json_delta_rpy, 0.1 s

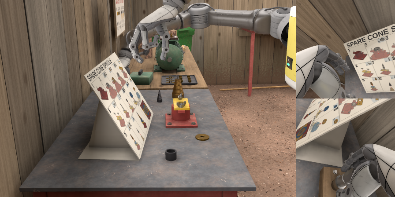R 768 -258 81, 0 0 -100, 51 86 0, 40, tips 14 23 134, 26 79 136, 7 79 135, -11 43 71. L 621 189 307, 0 -1 -100, -94 -35 1, 54, tips 13 -16 134, 25 -86 136, 7 -86 135, -11 -44 72. Base. Camera 593 1168 474, 4 -96 -29, -100 -3 -3

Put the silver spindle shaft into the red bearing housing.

{"right": {"grip": 0.34, "thumb": {"thumb_x": 0.6, "thumb_y": 4.3, "thumb_z": 0.0}, "index": {"index_x": 0.0, "index_y": -5.1, "index_z": 0.0}, "middle": {"middle_x": 0.0, "middle_y": -3.7, "middle_z": 0.0}}}
